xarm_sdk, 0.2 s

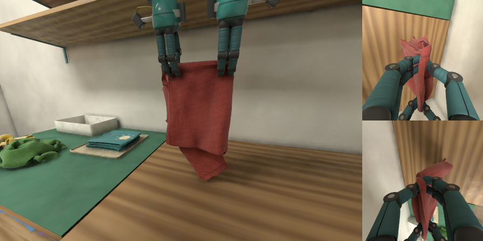R 538 18 337, 41 0 -91, -91 -1 -41, 0, tips 0 -8 144, 12 8 147, -12 9 147. L 537 154 339, 40 0 -92, 92 1 40, 3, tips 0 11 145, 12 -8 147, -12 -9 147. Base. Head 18 14. Camera 197 28 285, 92 29 -25, 30 -95 0
right.set_servo_cartesian([538.3, 18.5, 337.0, -156.0, -0.5, -89.6])
right.set_gripper_position(0)
right.move_thumb(0.0, -7.9, 143.9)
right.move_index(11.5, 8.2, 147.4)
right.move_middle(-11.5, 8.6, 146.7)
left.set_servo_cartesian([536.9, 153.9, 338.7, 156.3, 0.0, 90.6])
left.set_gripper_position(17)
left.move_thumb(0.0, 11.1, 145.2)
left.move_index(11.5, -8.4, 146.8)
left.move_middle(-11.5, -8.6, 147.2)
base.move(0.0, 0.0, 0.0)
head.move(17.5, 14.2)

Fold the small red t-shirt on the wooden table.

right.set_servo_cartesian([564.6, 22.5, 339.9, -153.3, -0.4, -89.6])
right.move_thumb(0.0, 15.9, 129.7)
right.move_index(11.5, -14.8, 135.4)
right.move_middle(-11.5, -11.7, 135.5)
left.set_servo_cartesian([563.7, 158.3, 341.4, 153.6, 0.2, 90.6])
left.set_gripper_position(0)
left.move_thumb(0.0, -15.0, 130.2)
left.move_index(11.5, 14.0, 135.1)
left.move_middle(-11.5, 14.6, 134.7)
base.move(-0.3, 0.2, 0.0)
